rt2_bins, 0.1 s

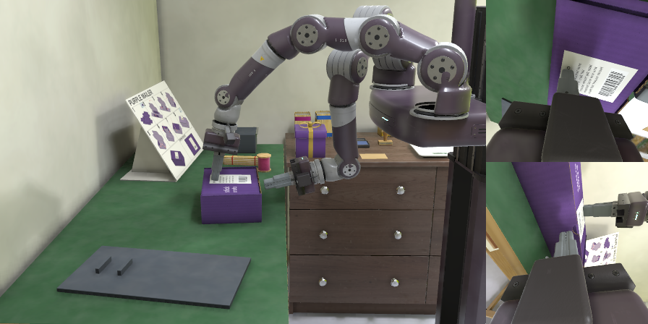R 447 -9 62, 98 0 -22, 22 -1 98, 0. L 594 -9 92, 21 0 -98, -98 -1 -21, 0. Base. Camera 548 1424 561, -2 -96 -29, -100 3 -2

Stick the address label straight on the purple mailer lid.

0 130 128 126 128 128 128 241 128 128 128 128 128 128 255 128 128 128
